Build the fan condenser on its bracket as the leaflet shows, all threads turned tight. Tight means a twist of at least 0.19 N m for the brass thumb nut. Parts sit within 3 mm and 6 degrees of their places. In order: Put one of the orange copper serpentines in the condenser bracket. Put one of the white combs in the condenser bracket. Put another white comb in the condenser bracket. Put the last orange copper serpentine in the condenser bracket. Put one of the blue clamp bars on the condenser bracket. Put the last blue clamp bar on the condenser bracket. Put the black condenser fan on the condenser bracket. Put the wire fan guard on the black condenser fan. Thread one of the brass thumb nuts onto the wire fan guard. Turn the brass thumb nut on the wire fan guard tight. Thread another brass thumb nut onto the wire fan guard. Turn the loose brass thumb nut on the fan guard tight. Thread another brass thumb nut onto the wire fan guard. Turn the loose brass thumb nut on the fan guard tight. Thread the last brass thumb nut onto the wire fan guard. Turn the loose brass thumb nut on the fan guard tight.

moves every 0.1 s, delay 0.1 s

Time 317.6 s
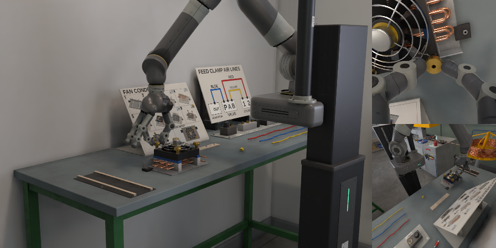C511 R475592655500600500410500456018t500478675i530603672m500520678r470606671e542451649

R501499500501549500500m500493498
R501499500500549500500
R500500500500549500500e501506479
R501500500500549500500
R501500500500548500500
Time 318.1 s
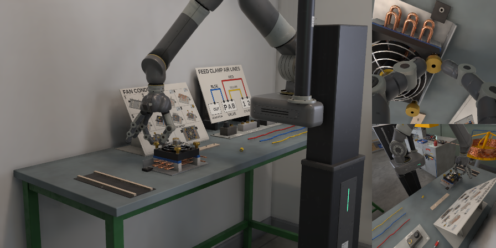C511 R475592655500600500408500539018t500478675i530603672m500520678r470611669e543453638

R500500500500548500500
R500500500500548500500e500510476
R500500500500549500500
R500500500500549500500
R500500500500548500500
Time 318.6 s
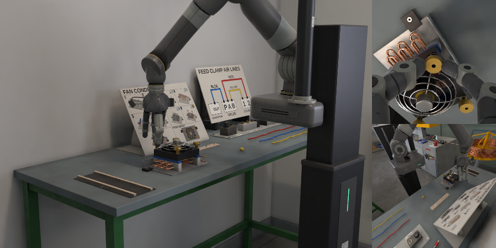C511 R475592655500600500479500598019t500477675i530603672m500520678r470611668e543458626

R500501500501548500500
R500501500501549500500
R500500500500549500500e500518475
R500500500500548500500
R500500500500545500500
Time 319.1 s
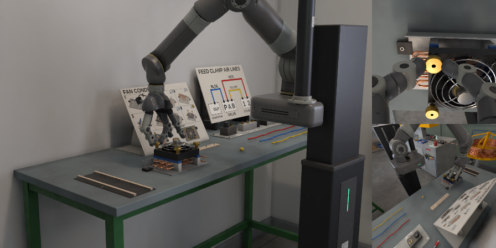C511 R475592655500600500568500574019t500477675i530603672m500520678r470611668e544465613

R500501500500527500500
R500500501500509500500
hold
hold
Rt500503499m500494498
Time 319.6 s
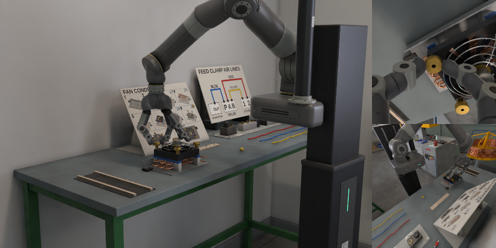C511 R475592655500600500596500529020t500477675i530603672m500520678r470611668e544470607

R500499500t500501500m500498500r500501500
R500498500t500499500m500501500
R500497500500496500500t500498500m500502500
R500498501500478500500t500497500m500503500r500500501
R500499501500458500500r500498502
R500499500500450500500i500507496m500502500r500504497
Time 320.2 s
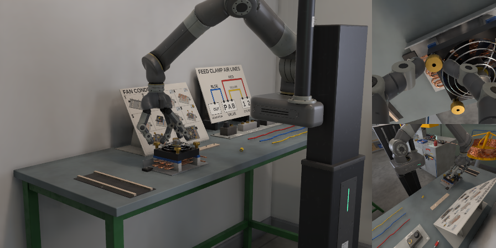C511 R475591655500600500590500543023t500476676i530603672m500523679r470612668e544468609

R500499500500449500500i500514491r500508494
R501500500500449500500i500516489r500508494e499486522
R501500500500449500500i500514490r500509492
R500500500500449500500i500509493r500507494
R500499500500450500500i500506495
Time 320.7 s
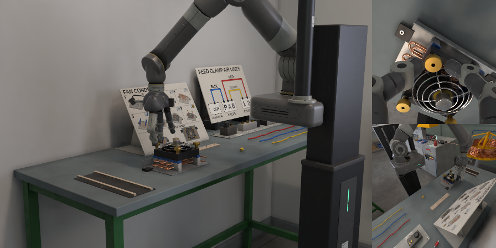C511 R475591655500600500523500597027t500474676i530616664m500524679r470618663e544459623

R500499500500450500500t500499500
R501500500500450499500r500503497
R501500500500449499500e499494520
R500500501499449500500
R500499500499450500500r500503497
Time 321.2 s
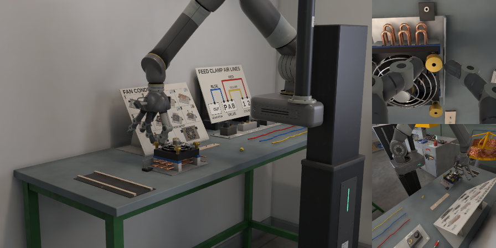C511 R475591655500600501424500565028t500473676i530624657m500524679r470623659e543454635

R500499501500450500500
R500500500500449500500e499496517
R500500500500449500500
R501500500500450500500r500504496
R501500501500450500500
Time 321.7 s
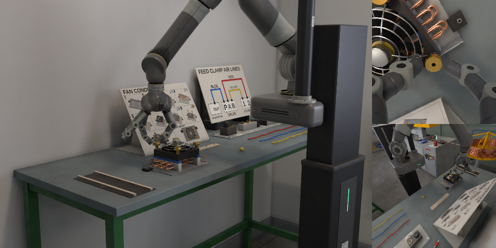C511 R475591655500600500404500471028t500473676i530624657m500524679r470622660e543451647

R500500501500450500500
R500500500500450500500r500503497
R500499500500449500500e499500515
R500499500500449500500r500503497
R500500499500450500500
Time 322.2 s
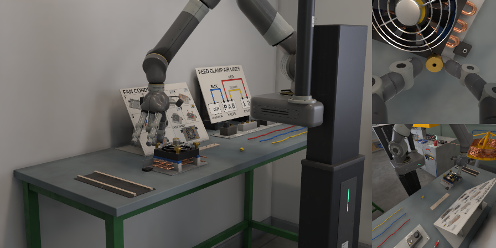C511 R475591655500600500472500404028t500473676i530624657m500524679r470621660e543450657

R500500500500450500500
R500500501500450499500
R500500501500450500500r500503497e499502515
R500500500500449500500
R501500499500453500500
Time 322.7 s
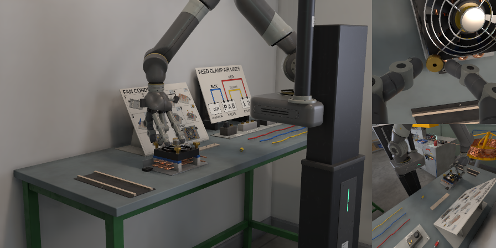C511 R475591655500600500565500424028t500473676i530624657m500524679r470621661e543451667

R500500500500472500500r500503497
R500500500500491500500
Rr500503497
Rr500503497
R500500501t500504500m500494499r500506495
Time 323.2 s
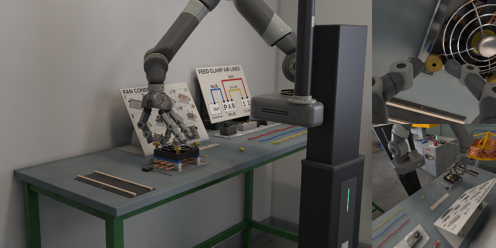C511 R475591655500600500592500461028t500473676i530624657m500524679r470618662e542451671

R500502501t500505500
R500504500m500494499
Rt500505500m500499500
Rt500501500m500498499
Rt500503499i500497502m500493498r500498502
R501501500500504500500i500494505m500492498r500494505
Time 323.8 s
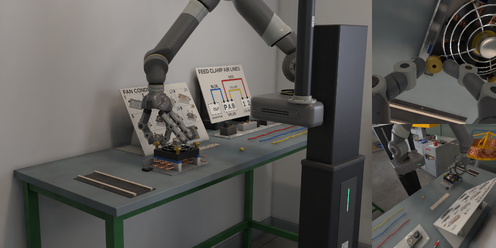C511 R475592655500600500592500460021t500477676i530624657m500522678r470624657e542452671

R501501500500522500500i500493506m500492498r500492506
R500501500500541500500t500503499i500492506r500493506
R500501500500550500500i500492506r500492506e500498482
R500500500500552500500i500492506r500492506
R500500500500551500500i500492505r500496503
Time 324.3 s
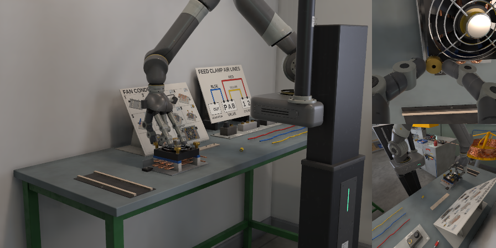C511 R475592655500600500559500419020t500477676i530615665m500521678r470616664e542451666

R500501501500551500500r500497502
R500500501500551500500e500500481
R500500501500551500500i500497502
R500501501500550500500
R500500501500550500500r500499501
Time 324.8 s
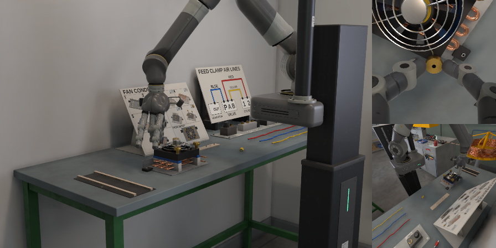C511 R475592655500600500473500404020t500477676i530606670m500521678r470610669e542451656

R500500501500551500500e501502479
R500501500500551500500
R500500500500551500500r500502498
R500500501500551500500r500504497
R501501500500550500500r500503498
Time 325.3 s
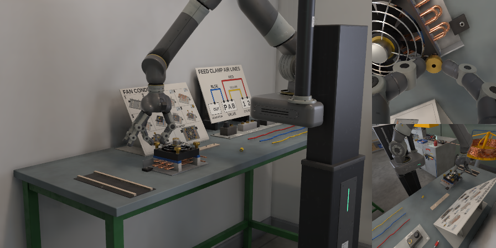C511 R475592655500600500402500480019t500477676i530605672m500520678r470609670e543452646

R501500500500550500500r500498501
R500500500500551500500t500503499m500494498r500498501e501507476
R500500500500551500500t500503499r500500499
R501500500500550500500r500498501
R501501500500550500500r500496502
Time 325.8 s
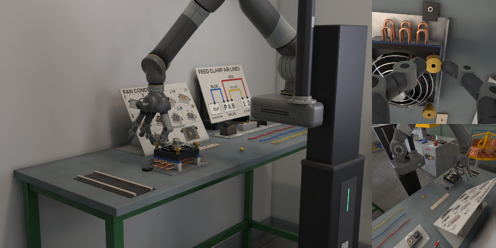C511 R475592655500600500430500572018t500477676i530605672m500520678r470610669e543455634

R500501500500551500500r500494504
R500500500500551500500
R500500500501550500500e500514473
R500501500501550499500
R500501500500551500500
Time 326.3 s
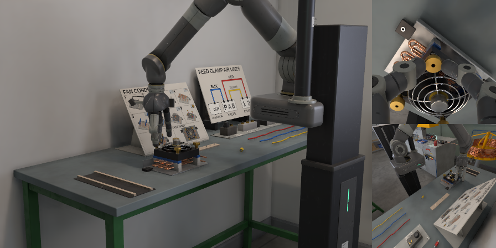C511 R475592655500600500522500598019t500477676i530604672m500520678r470605672e544460621

R500501500500551500500
R500500500500550500500e501520474
R500500500500547500500
R500501500500529500500
hold
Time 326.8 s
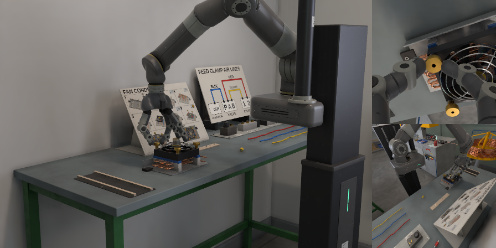C511 R475592655500600500593500537019t500477676i530605672m500520678r470604672e544470608

hold
hold
R500499501t500502500m500496499
R500498501t500499500m500499500
R500498500t500498500m500502500
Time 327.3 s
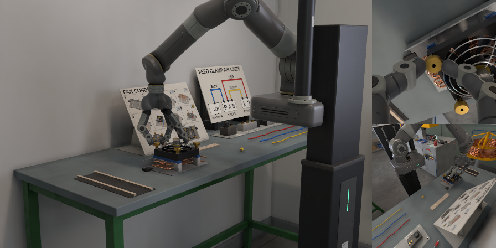C511 R475592655500600500596500529019t500477676i530605672m500520678r470604672e544471607

R500498500500497500500t500497500m500503500
R500498500500478500500t500497500
R500499501500458500500t500498500i500504498m500503500r500504498
R500500501500450500500i500512492r500512492
R500500500500449500500i500514490r500514490
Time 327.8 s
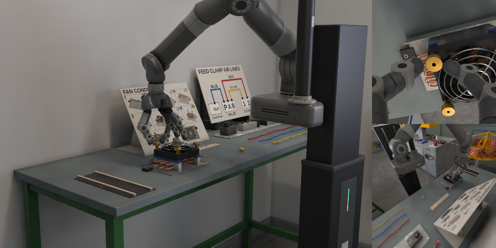C511 R475591655500600500586500551025t500474676i530605672m500523678r470604672e544466612

R500499499500449500500i500512491r500512491
R500499500500449500500i500510492r500510492
R501499500500450500500e500488521
R500500500499450500500i500504496r500504496
R500500500499449500500i500502498r500502498
